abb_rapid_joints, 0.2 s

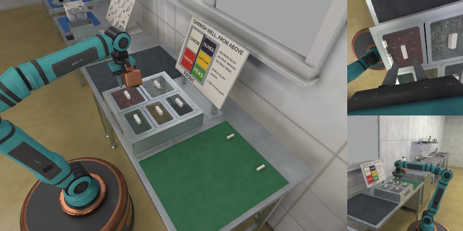R joints -30 -19 108 0 92 103, 402 199 200, 0 0 -100, 95 30 0, 39. Base. Camera 430 -716 887, 15 68 -72, 98 -22 0
MoveAbsJ [-30.3,-19.3,107.6,0.1,91.5,102.9], vmax, fine, tool0;
g_MoveTo 39.4;
Set_base [0.0,0.0,0.0];

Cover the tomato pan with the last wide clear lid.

MoveAbsJ [-26.2,-19.3,102.7,0.1,96.6,98.8], vmax, fine, tool0;
g_MoveTo 79.4;
Set_base [0.0,0.3,0.0];
